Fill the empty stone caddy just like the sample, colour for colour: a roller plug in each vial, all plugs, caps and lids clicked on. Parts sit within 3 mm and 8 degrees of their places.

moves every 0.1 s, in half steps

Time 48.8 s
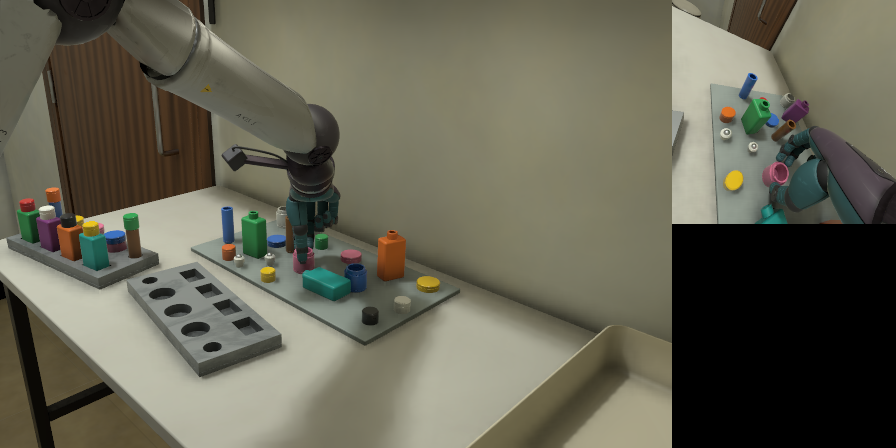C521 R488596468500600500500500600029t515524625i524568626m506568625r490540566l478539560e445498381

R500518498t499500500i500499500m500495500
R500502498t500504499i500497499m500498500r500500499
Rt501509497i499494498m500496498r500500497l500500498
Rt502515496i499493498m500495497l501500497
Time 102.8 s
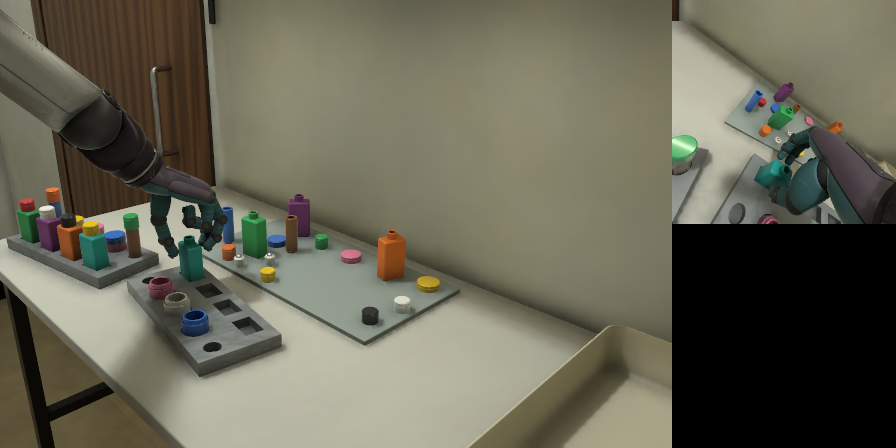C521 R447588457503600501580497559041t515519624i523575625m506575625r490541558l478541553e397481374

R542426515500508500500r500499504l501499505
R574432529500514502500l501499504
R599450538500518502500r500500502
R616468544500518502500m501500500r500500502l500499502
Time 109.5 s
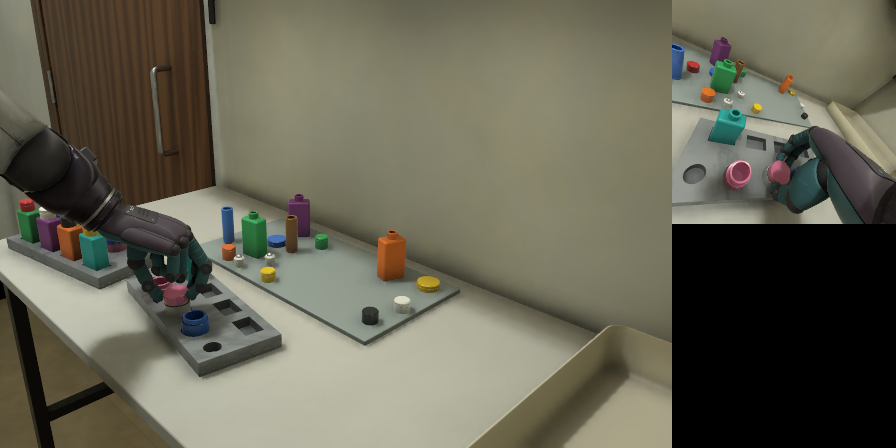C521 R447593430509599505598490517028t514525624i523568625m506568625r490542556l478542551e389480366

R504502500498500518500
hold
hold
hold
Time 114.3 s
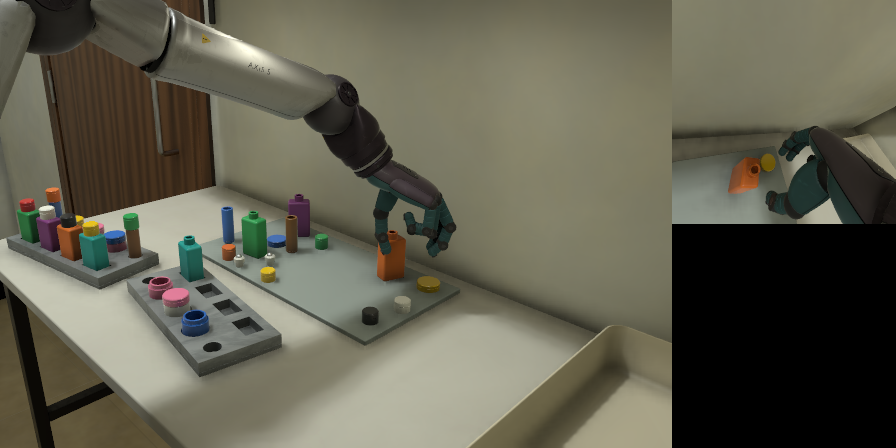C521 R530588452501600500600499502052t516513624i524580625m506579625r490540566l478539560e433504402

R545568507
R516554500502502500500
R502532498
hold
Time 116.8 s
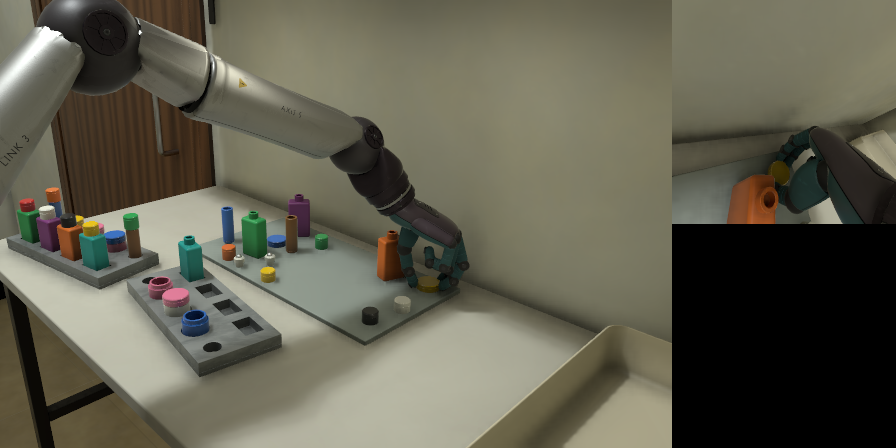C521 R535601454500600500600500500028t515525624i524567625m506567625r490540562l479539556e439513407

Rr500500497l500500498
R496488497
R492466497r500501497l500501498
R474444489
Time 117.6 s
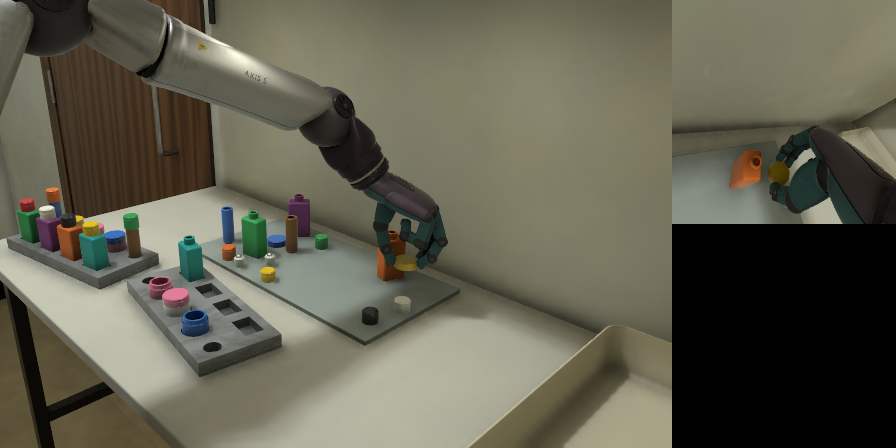C521 R524589449502600500600498499028t515524624i524567625m506567625r490541557l478541552e427502402

R377480447500502496500r500501499l500501499
R375490447499502494500
R373496447499504494500
R372498445499504494500e403456449
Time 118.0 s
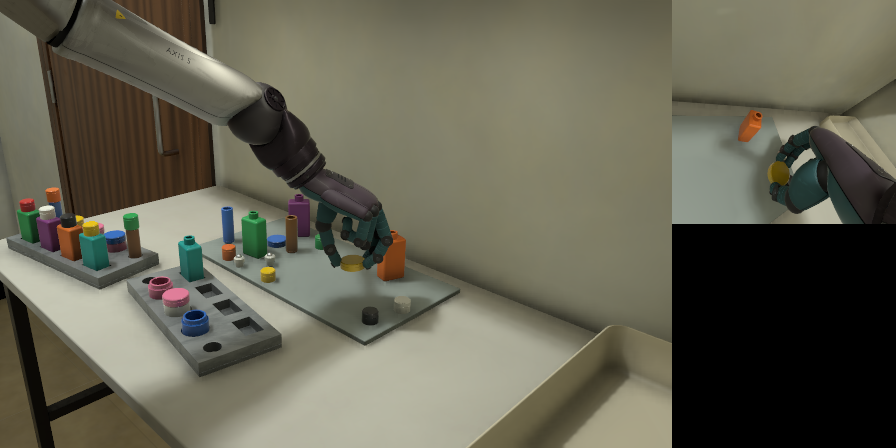C521 R504587441505600500600495498028t515524624i524567625m506567625r490542556l478542551e410492396

R372500443499504494500
R374500443499504492500
R374500443499504492500
R374502443499504490500
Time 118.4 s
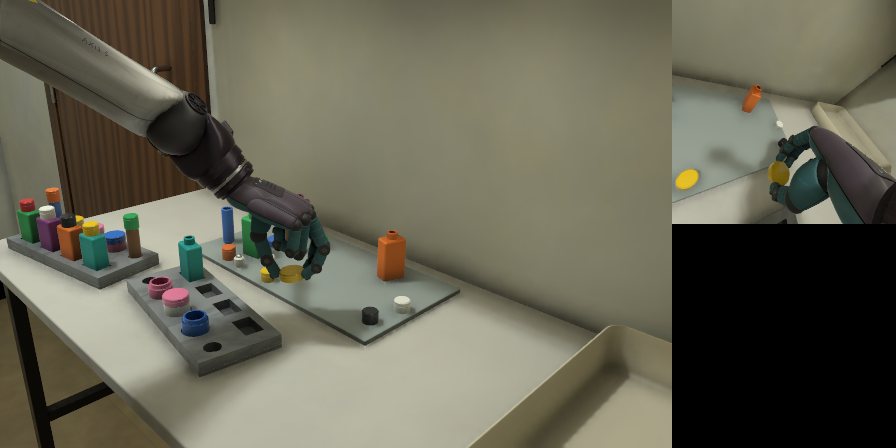C521 R483587432510600500599490496028t515524624i524567625m506567625r490542556l478542551e395486386

R376502441501506490500
R380504442501506490500
R386506443499506490500
R406512453499504492500
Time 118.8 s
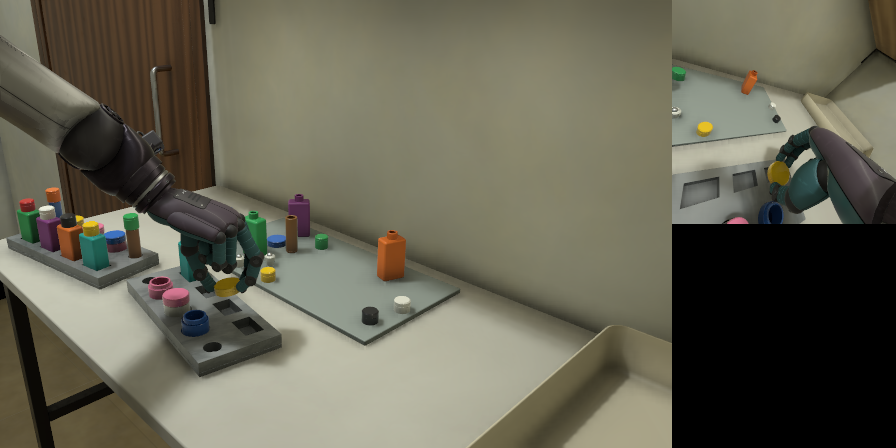C521 R464587423516599500599485493028t515524624i524567625m506567625r490542556l478542551e387481371

R431520466499504494500
R461522479500502496500
hold
hold
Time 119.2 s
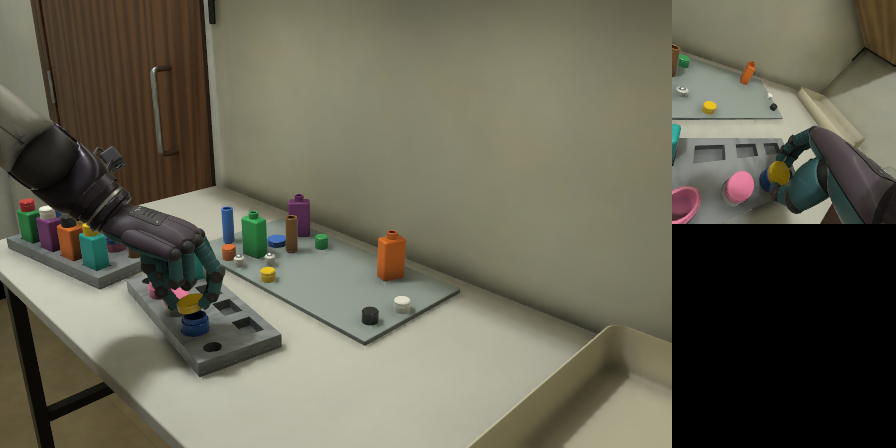C521 R455590419519598500598481492028t515524624i524567625m506567625r490542556l478542551e386481367

hold
R500500498
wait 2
R502506498
R504512498502500500500
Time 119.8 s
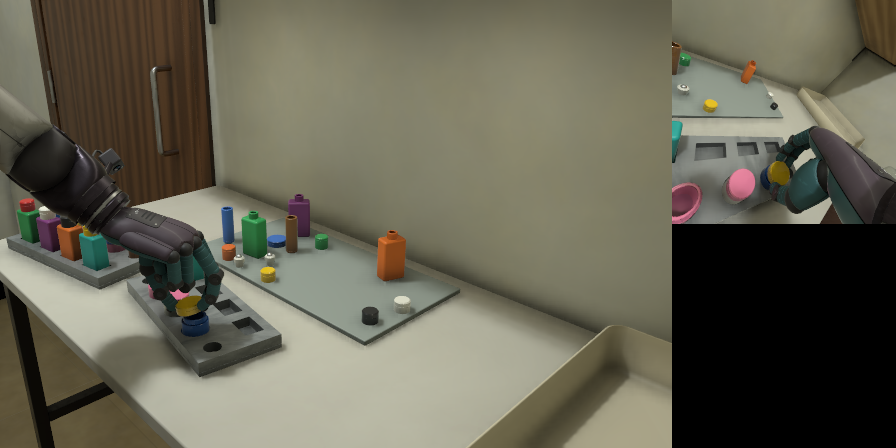C521 R455591419519598500598481492028t515524624i524567625m506567625r490542556l478542551e385481367

R506514497
R508510497
R509506495501500506500
R507504495501500512500
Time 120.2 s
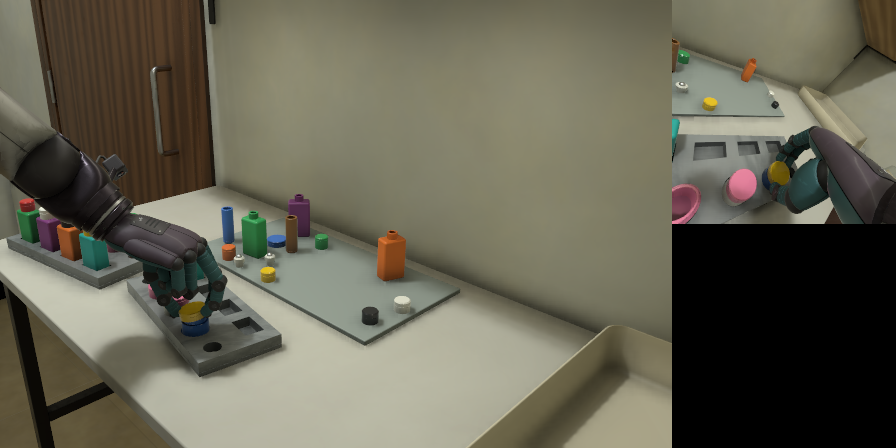C521 R456593419517598500598483492028t515524624i524567625m506567625r490542556l478542551e384481370

R508502497502500520500
R506502497503500524500
R506502499503500524500
R504502500502500518500
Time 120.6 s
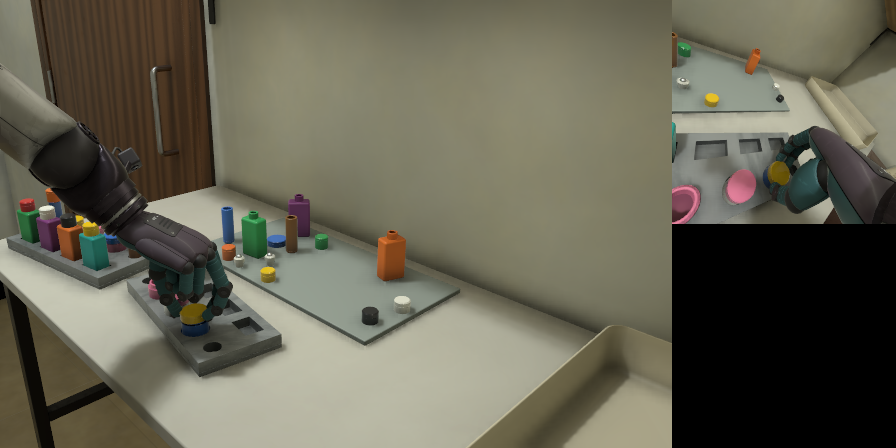C521 R456594419505600501599495491028t515524624i524567625m506567625r490542556l478542551e388480368

hold
hold
R500498498500500502500
hold
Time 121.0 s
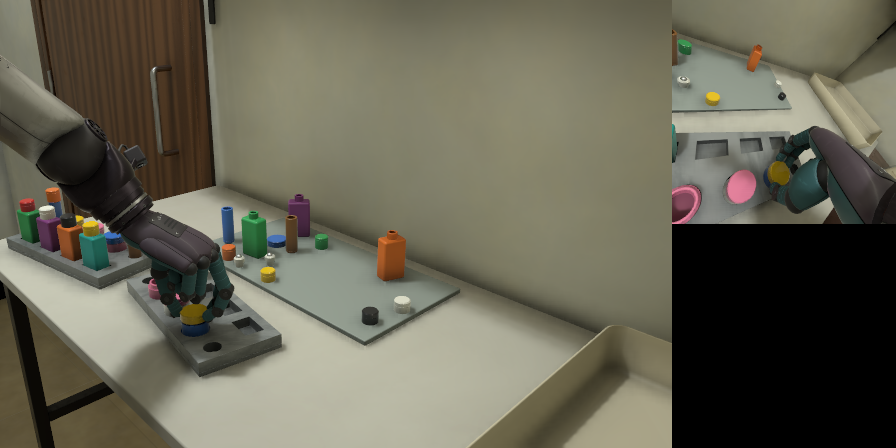C521 R456594419502600502600498491028t515524624i524567625m506567625r490542556l478542551e389480367

hold
hold
Rt500509498i500496499m500496499
R502498498t500499500i500499500m500499500
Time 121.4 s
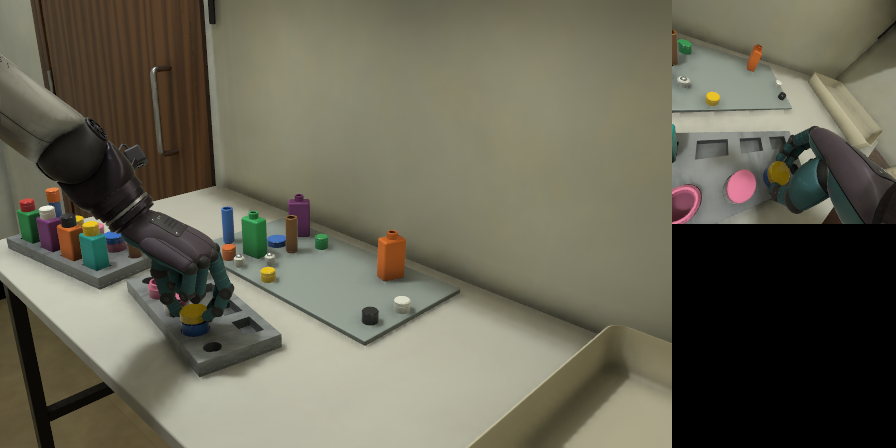C521 R456594419502600502600498491028t515524624i524567625m506567625r490542556l478542551e390480367

R502496498t500498500i500502500m500502500
R502490498t500496500i500504500m500504500
R502482498t500494500i500509500m500509500r500499502l500499501
R503476496r500497503l501498505
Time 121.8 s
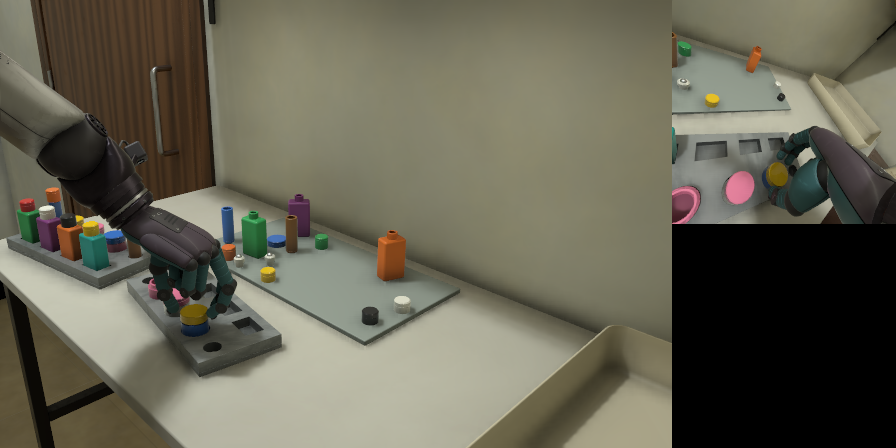C521 R456592419502600502600498491041t515518624i524574625m506574625r490541557l478541552e390480366

R511476495500500496500t500497500r500499506l500499503
R521480493499500490500m500501500r500499504l501499505
R531484492496500486500r500500503l501499504
R537490491496500484500r500500502
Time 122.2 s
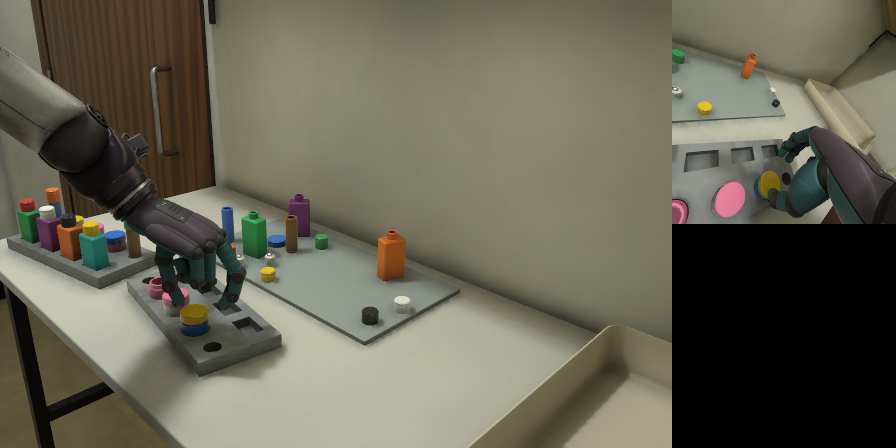C521 R460589418507600501599493491045t515517624i524577625m506576625r490540562l479539558e391479363

R531500490496500486500t500501500r500500502l500500502
R521510493r500500502l500500502
R509518495499500494500r500500502
R501522496r500500502
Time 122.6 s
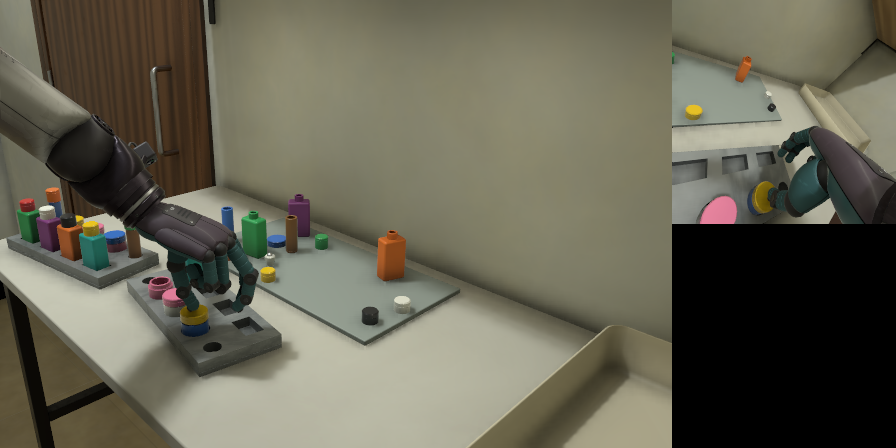C521 R464590417512599499599488491044t515517624i524577625m506576625r490540565l479539560e389480368

R498522496
R496524497
R498524496
Rt500498501
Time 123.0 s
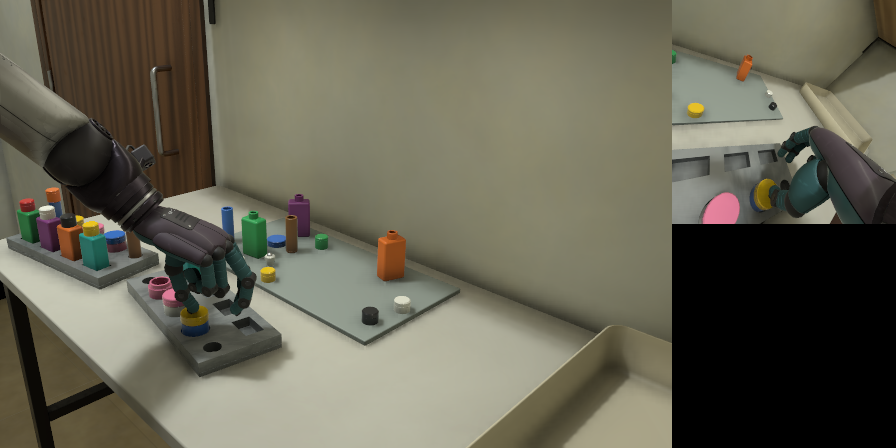C521 R463591417511599500599489491041t515520623i524577625m506576625r490540566l479539560e389481370

R501520496498500498500t500496501
hold
Rt500494502
Rt500494502
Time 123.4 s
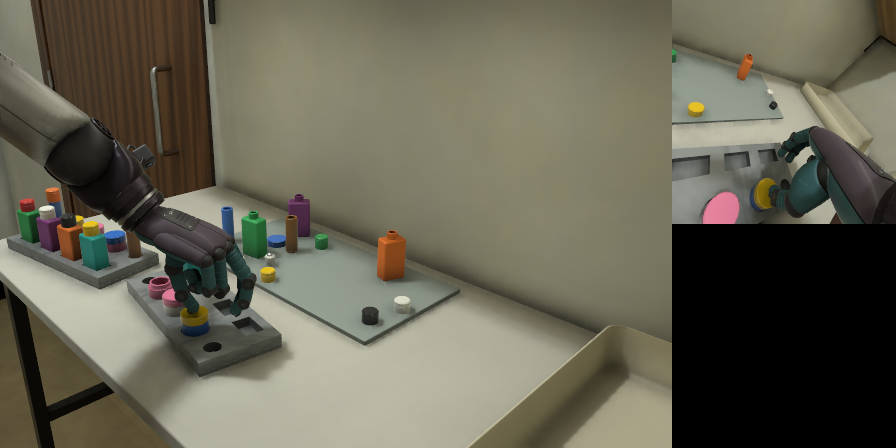C521 R463591417510599500599490492041t515521623i524577625m506576625r490540566l479539560e389481369

R504510498t500493502
R506496497t500492502
R506484499
R504478500t499493501
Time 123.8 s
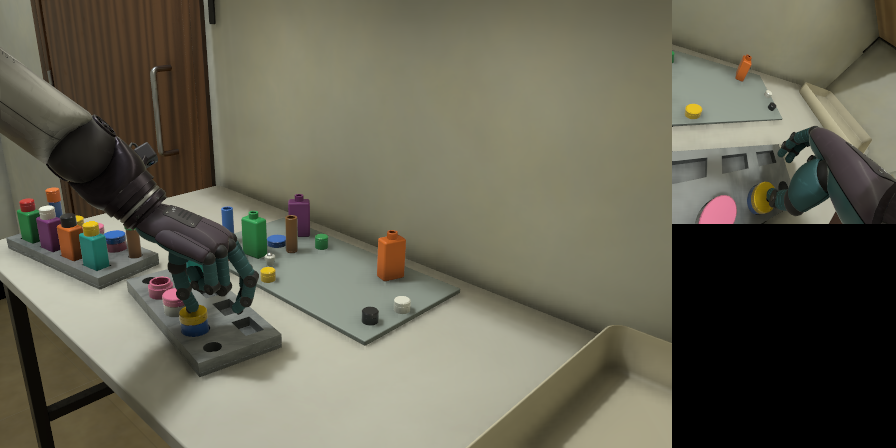C521 R464590417511599499599489491047t516515625i524577625m506576625r490540566l479539560e389480368

R502466502t499495500
R501452508500496498500t500502499
R506440530500490500500t500504499
R510434563498482502500t500504499
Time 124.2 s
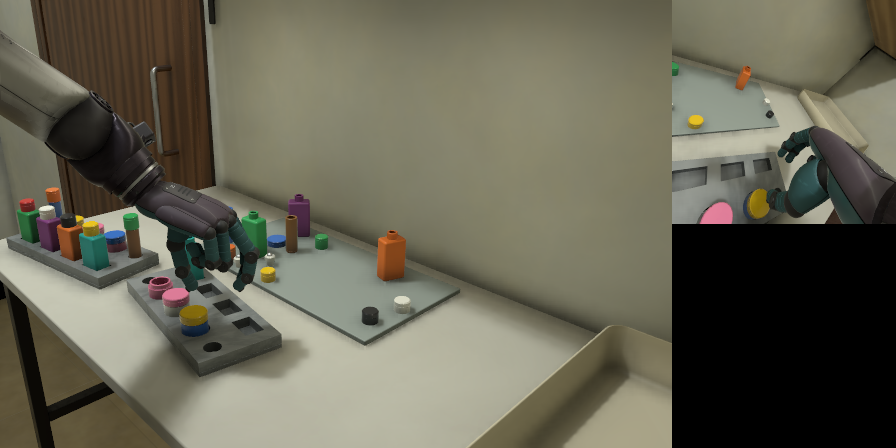C521 R464582420512599499599488494046t515516625i524577625m506576625r490540566l479539560e392479361

R512442597498474502500
R513456621499468504500t500501500
R514472629499462504500
R512484630499458504500
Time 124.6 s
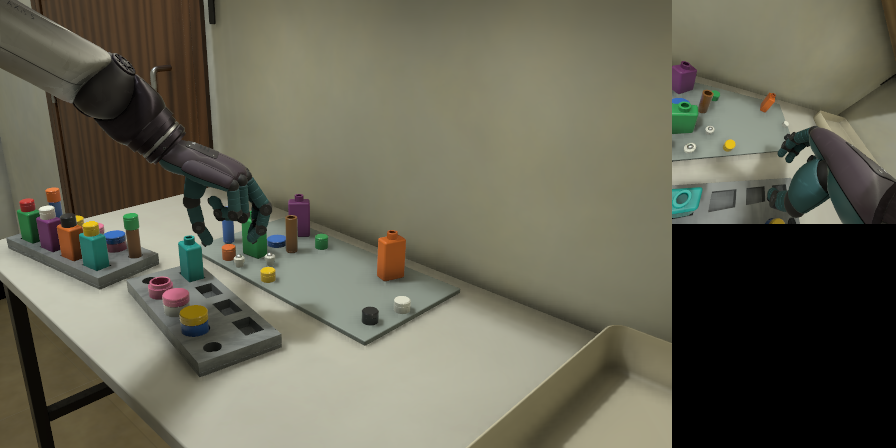C521 R466575439510600500599490512045t515517624i524577625m506576625r490540566l479539560e390480369

R511492626499454504500
R508498618499452506500
R507500608499450506500
R506502600501450506500
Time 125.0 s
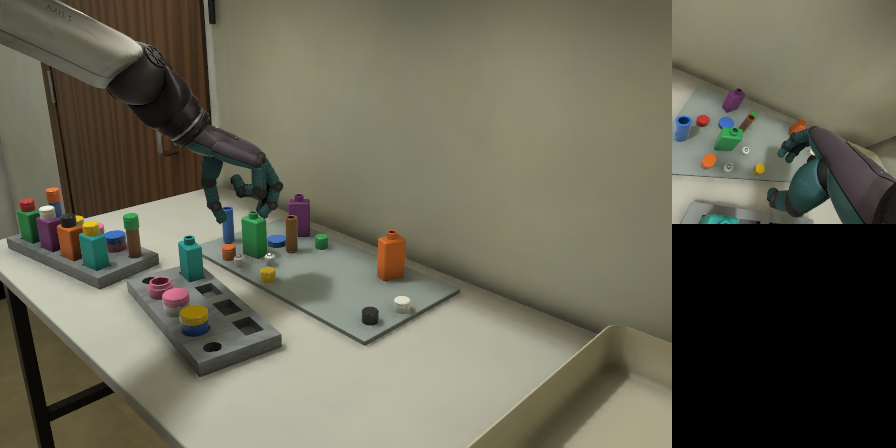C521 R467575458506600500592494538045t515517624i524577625m506576625r490540566l479539560e393484380

R505502594501450506500
R505504588501452506500
R502508582501452506500
R501514576499452506500
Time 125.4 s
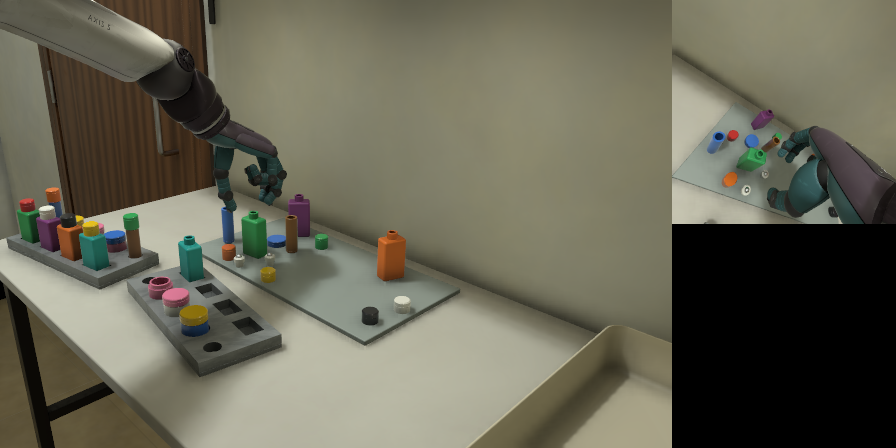C521 R467576473503600500579498562045t515517624i524577625m506576625r490540566l479539560e401486386

R500520566501454506500
R500528550500460504500
R500528530500470504500
R500518514
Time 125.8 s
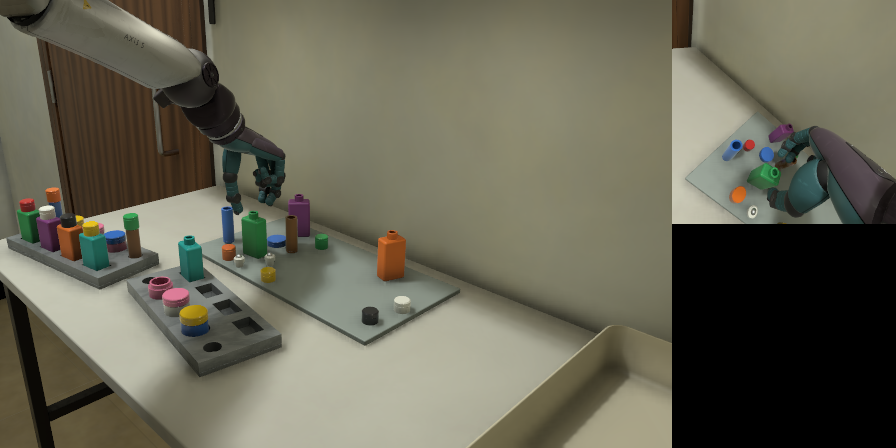C521 R467581482500600500564500577045t515517624i524577625m506576625r490540566l479539560e411489390

hold
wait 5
R501500496
hold
hold
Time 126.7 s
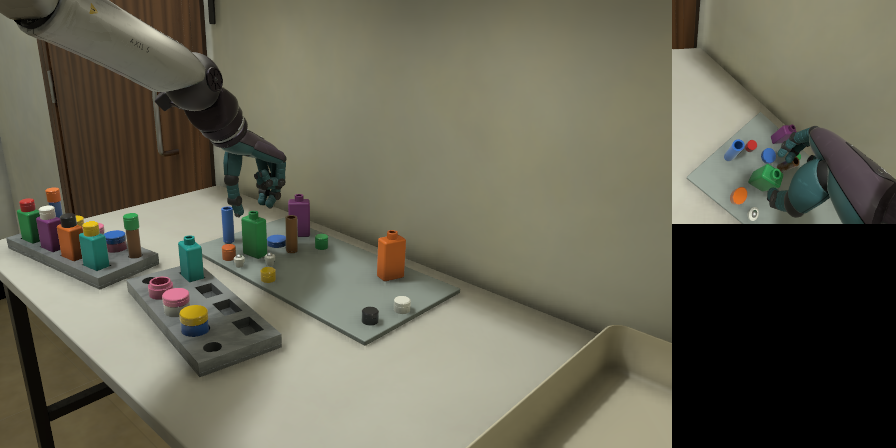C521 R467581482500600500562500578045t515517624i524577625m506576625r490540566l479539560e412489391

R500528496t500512500i500488500m500488500
R500554496500498500500
R500560496t500511500i500487500m500488500
R501542496t500504500
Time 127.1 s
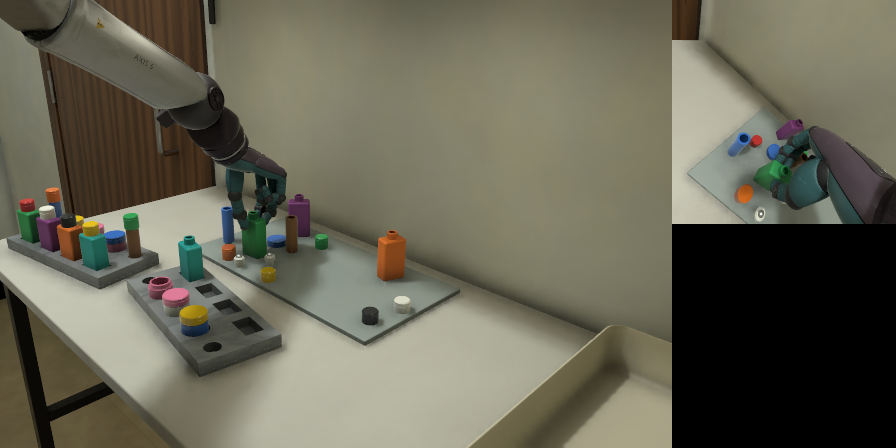C521 R467589482500600500562500579022t515528625i524564626m506564626r490540566l479539560e413491393

Rt500500499i499499500m500499500
Rt500507498i499497499m500498499r500500499l500500499
Rt501514496i499495498m500495497r500500497l500500497
Rt501517495i499493497m500493496l501500497
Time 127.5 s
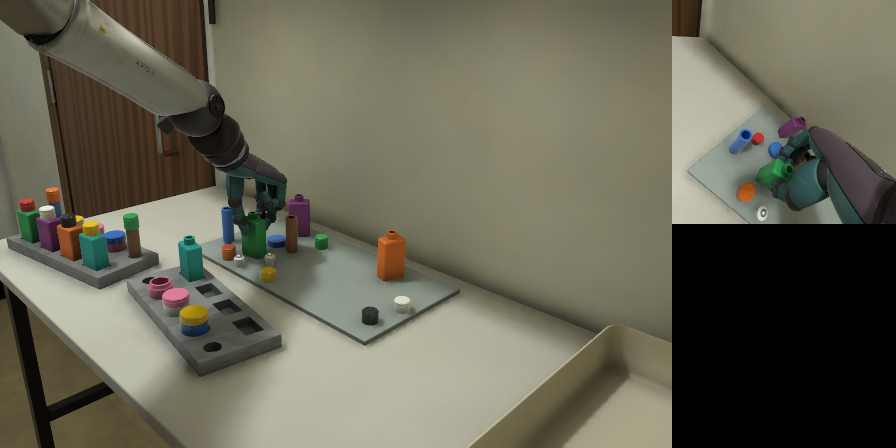C521 R467590482500600500562500579020t515529624i524563626m507563625r490540564l479539558e414491394

R500498498i499493497r500500497
Rt502517495i499491497m499492497r500500497l501501498
Ri499491498r500500497l500500498
Rr500500497l500500498
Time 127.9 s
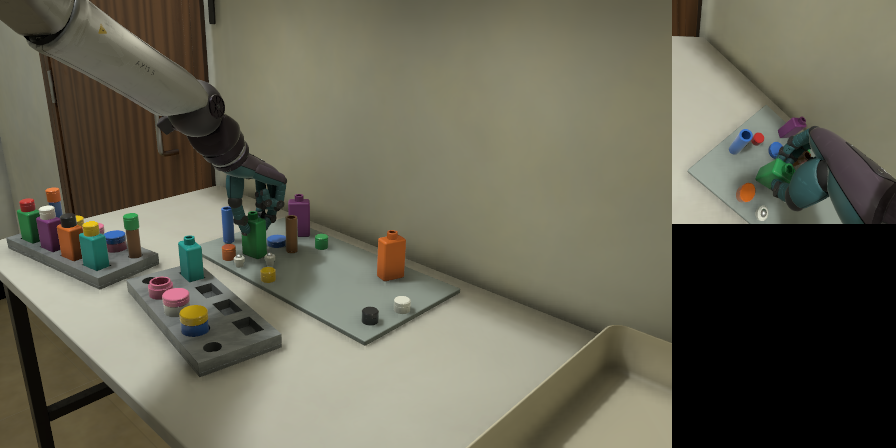C521 R467590482500600500562500579019t515529624i524563625m506563625r491540561l479540555e414491394

Rr500500497l500500498
hold
R500486498r500501498l500501498
R500466498
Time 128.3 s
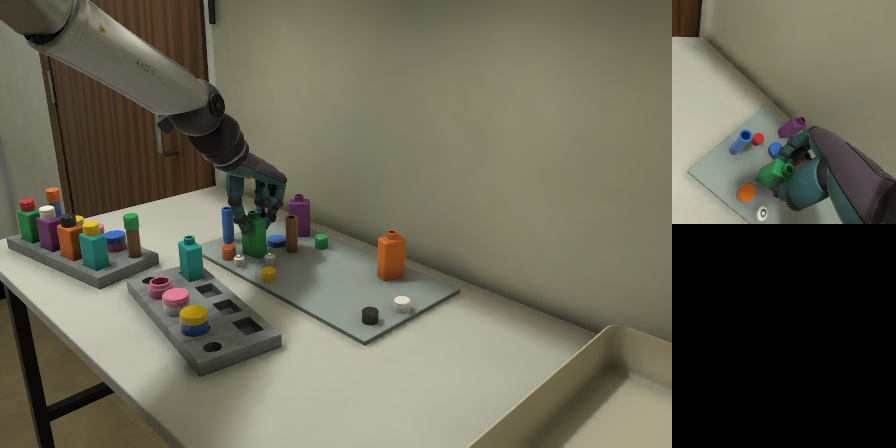C521 R467589482500600500562500579019t515529624i524563625m506563625r491540558l479540553e414491394

R500446480
R498436448502504498500r499501499l500501498
R497442412502506498500
R496456388501508496500
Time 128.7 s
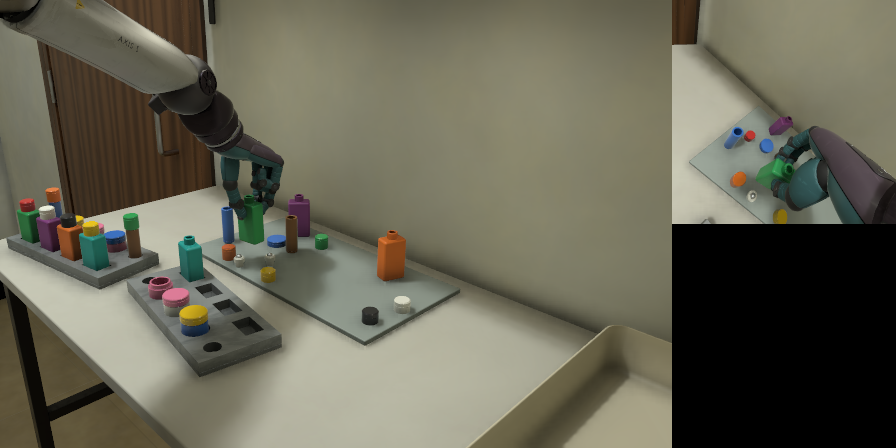C521 R467580474501600501563499577019t515529624i524563625m506563625r490541557l478542551e411487386

R499474373501510494500r500501499
R502486367501512494500
R504494367501514494500
R506498364501516492500
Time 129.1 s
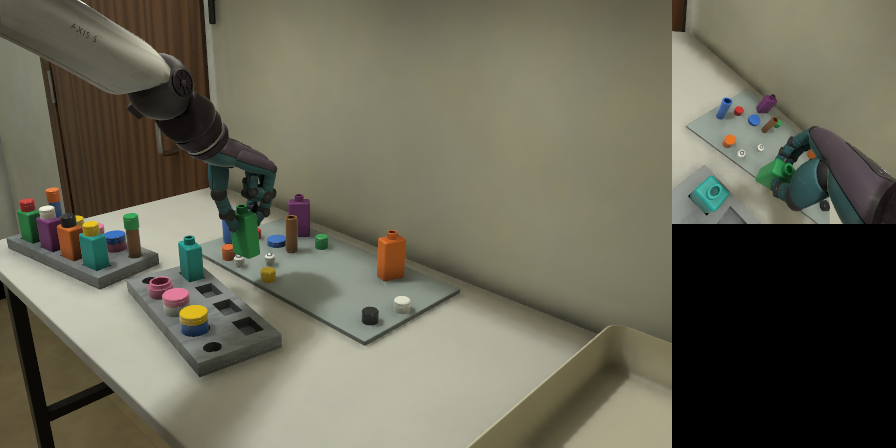C521 R468578453505600502568495573019t515529624i524563625m506563625r490542556l478542551e405481371

R508502366501518492500
R510506366503520490500
R512512370503522490500
R513520379503522488500
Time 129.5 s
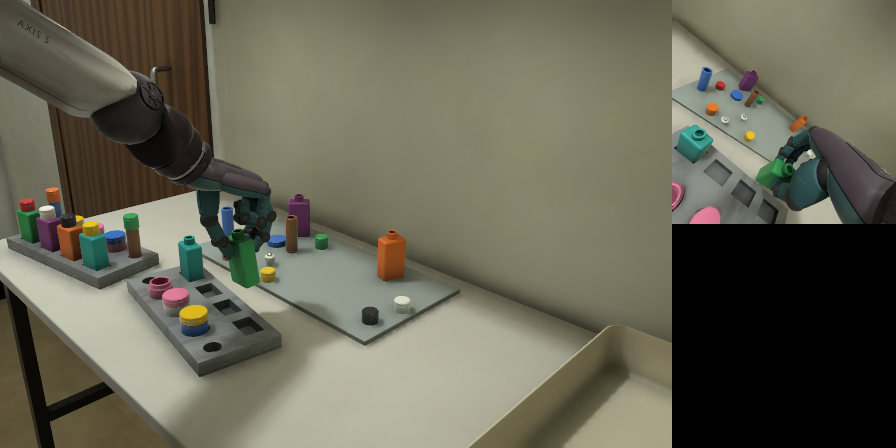C521 R470579431511599502576490565019t515529624i524563625m506563625r490542556l478542551e399479357

R512530402501520490500
R508538433501516492500
R504534463
R500524484
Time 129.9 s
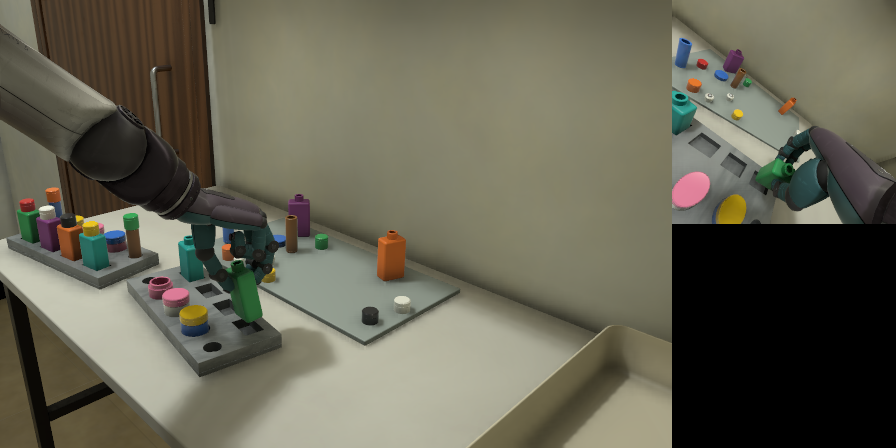C521 R471584421515599502580486558019t515529624i524563625m506563625r490542556l478542551e398478353

R499510494500502498500
hold
hold
hold
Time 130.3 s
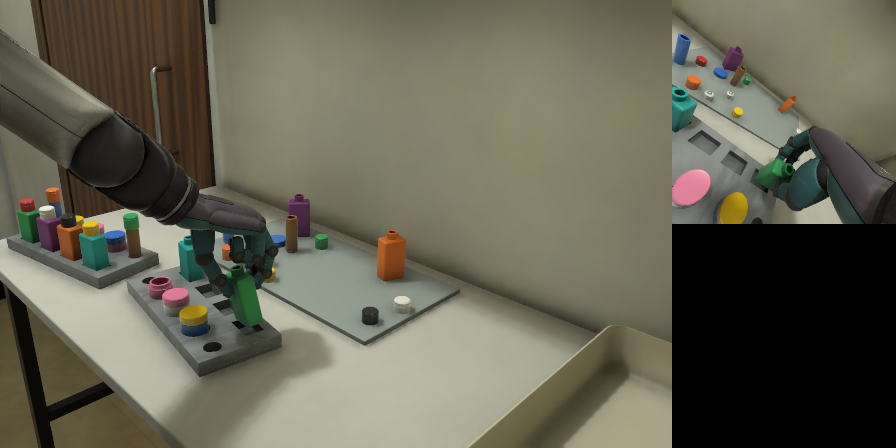C521 R471585420516599502581486558019t515529624i524563625m506563625r490542556l478542551e398478353

hold
R502506498
R500512498502500502500
R496514499
R492510499
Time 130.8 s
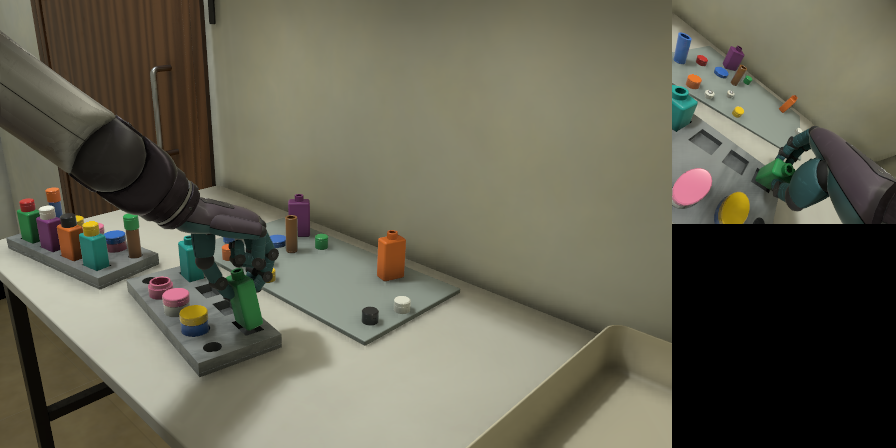C521 R471587420515599502581486557019t515529624i524563625m506563625r490542556l478542551e398478355

R496508499499500506500
R502506500499500510500
R508506499500500514500
R512508499500500516500
